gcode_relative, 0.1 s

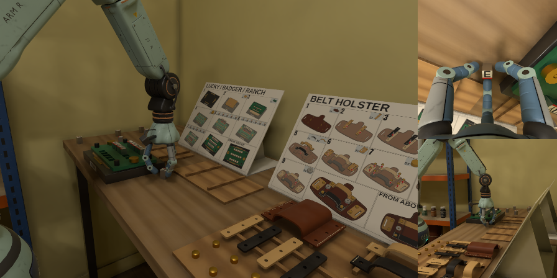R 425 74 30, 0 1 -100, 13 99 0, 34, tips 0 -25 147, 22 12 147, -21 12 146. Base. Camera 1 -541 337, 68 68 -27, 71 -70 3

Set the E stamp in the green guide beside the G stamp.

G91 G1 X0.0 Y0.0 Z0.0 A0.0 B0.0 C-4.5 S34.5
